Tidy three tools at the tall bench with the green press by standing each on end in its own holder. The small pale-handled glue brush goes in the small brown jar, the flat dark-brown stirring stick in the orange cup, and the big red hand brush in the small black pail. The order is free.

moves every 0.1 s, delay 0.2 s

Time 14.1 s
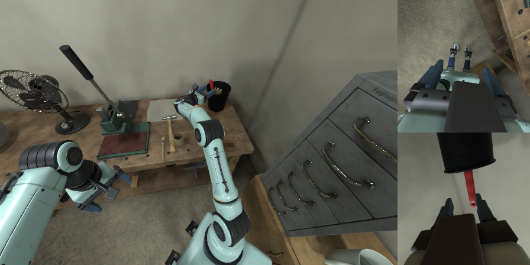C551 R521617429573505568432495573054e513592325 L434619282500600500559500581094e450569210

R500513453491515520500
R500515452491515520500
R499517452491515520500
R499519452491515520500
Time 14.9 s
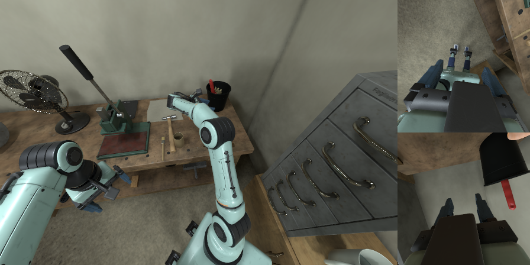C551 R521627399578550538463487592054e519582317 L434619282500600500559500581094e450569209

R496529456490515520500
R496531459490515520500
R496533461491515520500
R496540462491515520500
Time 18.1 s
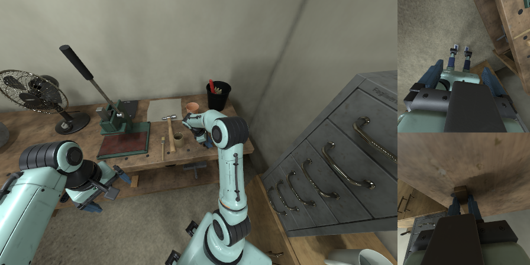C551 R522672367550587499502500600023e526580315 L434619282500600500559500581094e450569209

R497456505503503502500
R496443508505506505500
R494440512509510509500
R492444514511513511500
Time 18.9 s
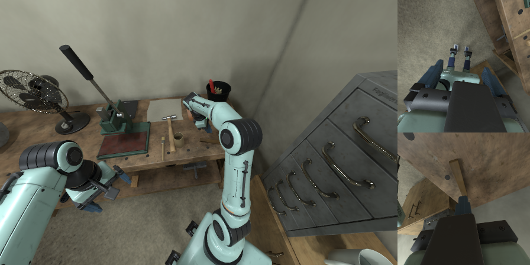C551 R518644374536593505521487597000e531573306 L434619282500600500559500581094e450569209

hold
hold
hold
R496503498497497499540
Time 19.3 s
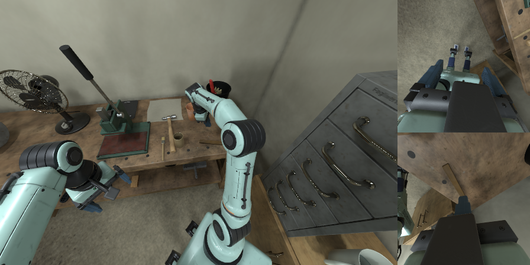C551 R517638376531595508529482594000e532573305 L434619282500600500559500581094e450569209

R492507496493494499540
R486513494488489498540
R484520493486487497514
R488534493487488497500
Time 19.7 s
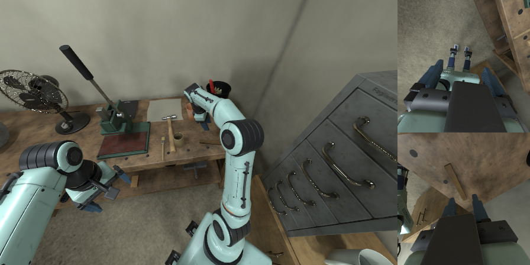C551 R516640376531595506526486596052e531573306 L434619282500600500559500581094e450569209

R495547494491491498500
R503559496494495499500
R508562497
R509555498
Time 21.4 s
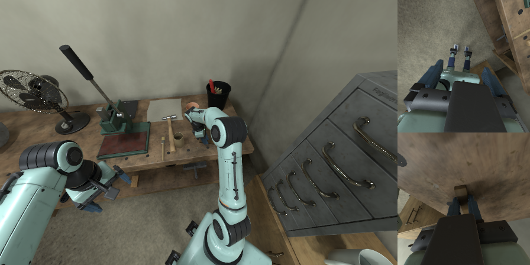C551 R515672373534594496512500599023e526581317 L434619282500600500559500581094e450569209

R500489500
R500476501501500500500
R498457504503502502500
R496444508506505504500
R494441511509509508500
R493444514511512511500
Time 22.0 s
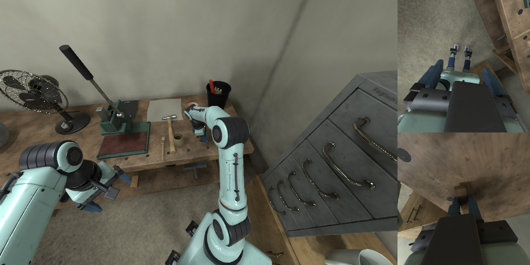C551 R515664374533594497513499599023e527578313 L434619282500600500559500581094e450569209

R492452516513514513500
R492456518514515513500
R492460520514516513500
R491461522514516513500
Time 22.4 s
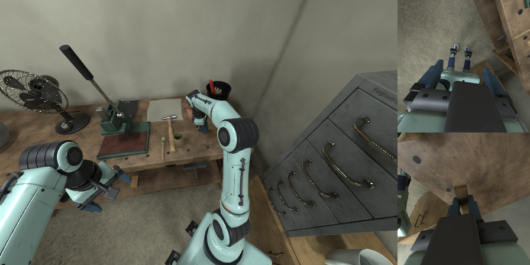C551 R513648377523597504524490597023e530575309 L434619282500600500559500581094e450569209

R490463523514515513500
R490465524515515513500
R490467525515515513500
R490467526515515513500
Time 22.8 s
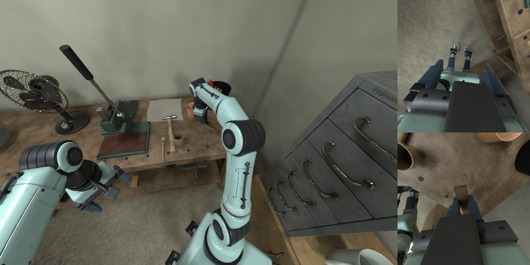C551 R510633385510598518545479587023e532573305 L434619282500600500559500581094e450569209

R490469528514515513500
R489470529514515513500
R490472529514515513500
R489473530515515513500
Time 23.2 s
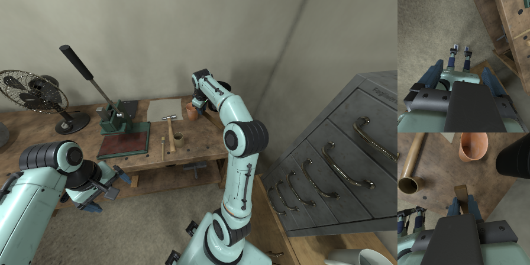C551 R507623394500594534563474574023e533572304 L434619282500600500559500581094e450569209

R490475530515515513500
R489477530515515513500
R490478530515515513500
R490479530515515513500
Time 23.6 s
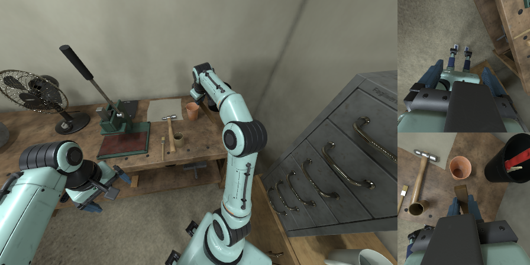C551 R504615402494588547576473559023e532573305 L434619282500600500559500581094e450569209

R490481530515515513500
R490483530515515513500
R490485530515515513500
R491486530514515513500
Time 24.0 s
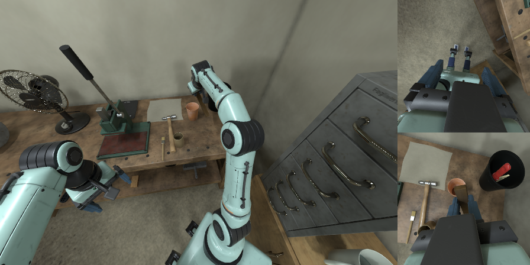C551 R500608413491576564590478538023e531574307 L434619282500600500559500581094e450569209

R492488529514515513500
R492490528514515513500
R492491530515515513500
R491493531514514513500
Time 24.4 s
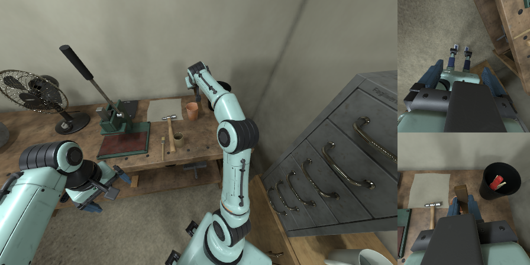C551 R497603423493564577597487519023e528575309 L434619282500600500559500581094e450569209

R490497533511511510500
R490502531507507506500
R492504522
R497503512502502501500
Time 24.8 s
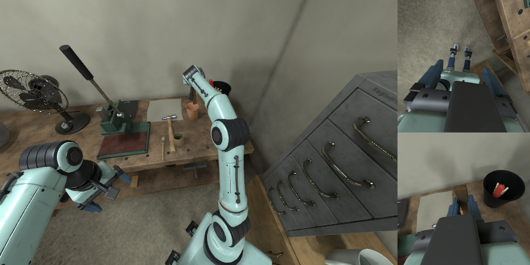C551 R495601432497553585600498505023e525578313 L434619282500600500559500581094e450569209

hold
hold
hold
hold
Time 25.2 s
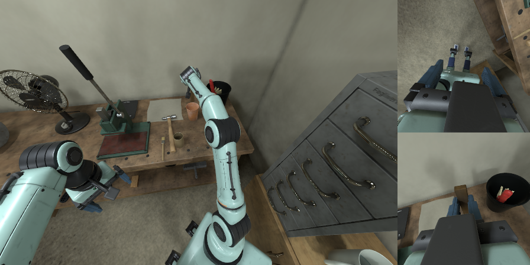C551 R493602438499550587600500501023e521582317 L434619282500600500559500581094e450569209

R499509500500499500500
R499519501
R499533501
R499541501
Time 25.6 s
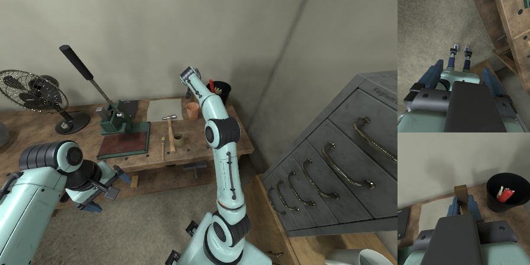C551 R493604438499549587600500502023e521582317 L434619282500600500559500581094e450569209

R499550500
R499554499
R500553499
R500547499e493505505
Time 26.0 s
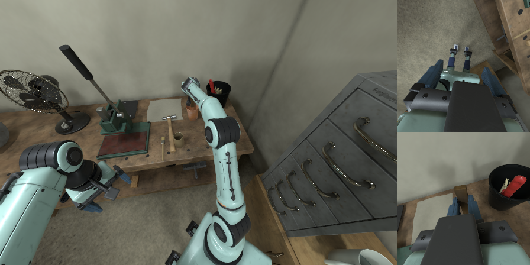C551 R493619438498549587600500502023e520582317 L434619282500600500559500581094e450569209

R500538500e494506505
R500530500
R500521500
R500513499
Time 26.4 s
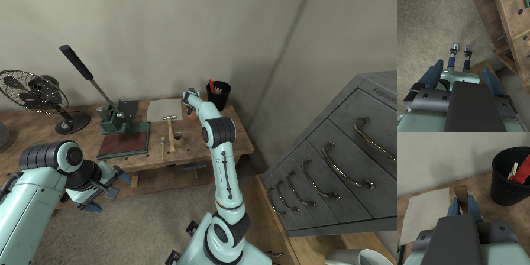C551 R493633438498550587600500502023e518584319 L434619282500600500559500581094e450569209

hold
hold
hold
hold
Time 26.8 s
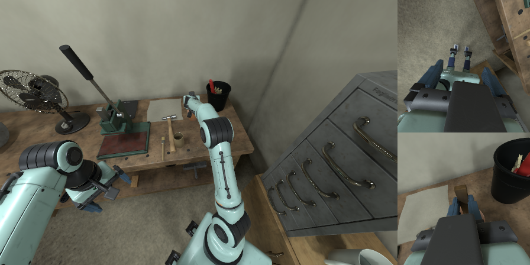C551 R493636438498549587600500502023e517585319 L434619282500600500559500581094e450569209

R500501500500500499531
hold
hold
hold
R500496497
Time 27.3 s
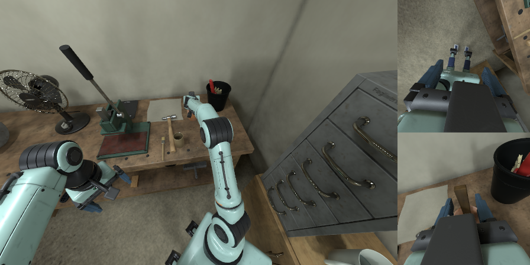C551 R493636438499549587600499502054e517585319 L434619282500600500559500581094e450569209

R500490491
R501481482
R501474473
R501470469
R501471469
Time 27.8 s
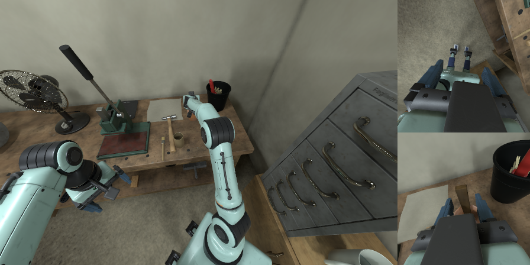C551 R493634435499549587600499502054e518583317 L434619282500600500559500581094e450569209

R501478476
R500487486
hold
hold
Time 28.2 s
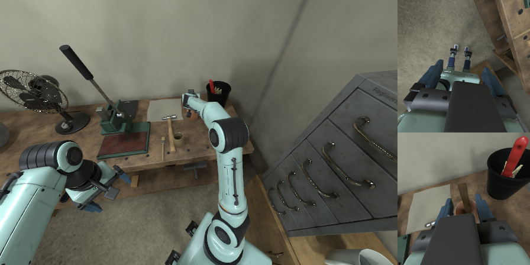C551 R493625426499549587600499502054e524576309 L434619282500600500559500581094e450569210

hold
hold
R497491497499500500500
R493481492497500500486
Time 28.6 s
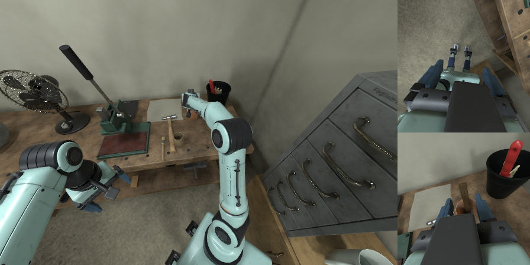C551 R493623424499549587600499502054e525575308 L434619282500600500559500581094e450569209

R484472483491499500500
R477471473485498499500
R469477465479497498500
R464484460477496498500
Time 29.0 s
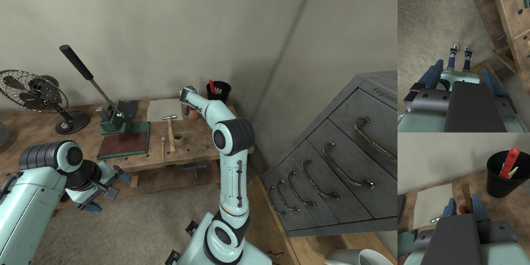C551 R490617421499554584600499502040e526574307 L434619282500600500559500581094e450569209

R459494456476496498500
R457503453476496498500
R456513451476496498500
R457521450477497498500
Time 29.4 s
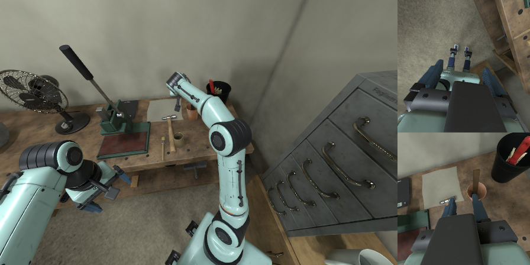C551 R477612407496575566600499507040e522574307 L434619282500600500559500581094e450569209

R459530452478497498500
R461536454479497498500
R464543458479497498500
R467548461480498498500
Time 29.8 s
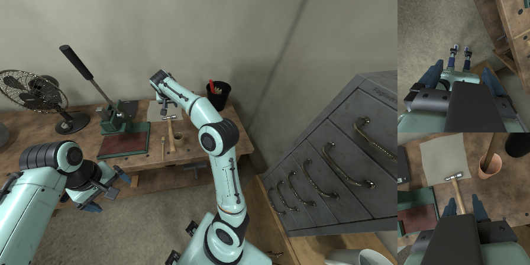C551 R463621391496589545599499511040e515577309 L434619282500600500559500581094e450569209

R471553465482498498500
R474557469484498499500
R479560474488498499500
R482560479491499500500
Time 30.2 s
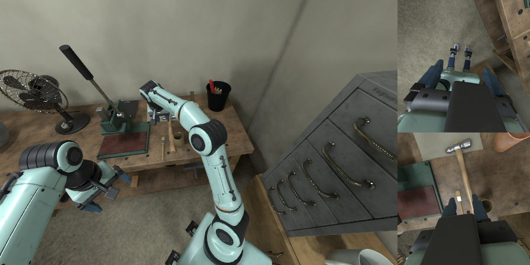C551 R453637379497597525599499514040e508581312 L434619282500600500559500581094e450569209

R487553485495499500500
R491542490
R496525495
hold
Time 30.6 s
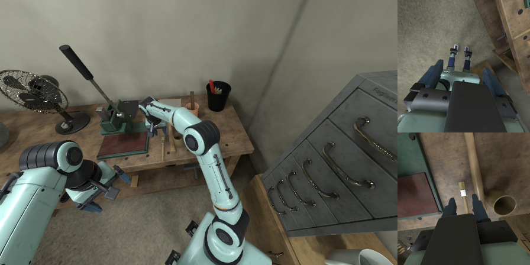C551 R448653373497598517599500515040e505584313 L434619282500600500559500581094e450569209

R500503500
R500501500
hold
hold
R500513501
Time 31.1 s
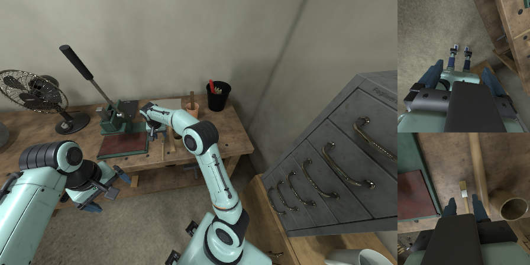C551 R447658372497598517599500515040e504585314 L434619282500600500559500581094e450569209

R499526501
R499537502500500499500
R499536503
R500530502
R500521502
